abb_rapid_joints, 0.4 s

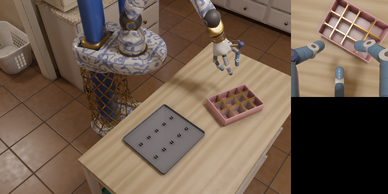R joints -28 20 -40 115 35 24 96, 574 -52 190, 47 -4 -88, -60 -75 -28, 58, tips 0 -37 147, 32 18 147, -32 19 147. Torso joints 572. Base. Camera 641 -1093 1085, -29 61 -74, 91 40 -2
MoveAbsJ [-27.7,20.3,-39.7,114.6,34.7,24.5,96.2], vmax, fine, tool0;
g_MoveTo 58.4;
Set_thumb [0.0,-37.4,146.8];
Set_index [32.1,18.4,146.7];
Set_middle [-32.2,18.7,146.9];
Set_torso [572.4];
Set_base [0.0,0.0,0.0];

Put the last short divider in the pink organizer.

MoveAbsJ [-28.8,20.1,-40.7,114.7,33.8,24.7,97.6], vmax, fine, tool0;
Set_thumb [0.0,-37.2,146.9];
Set_index [32.2,18.4,146.6];
Set_middle [-32.3,18.7,146.9];
Set_base [0.1,0.2,0.0];
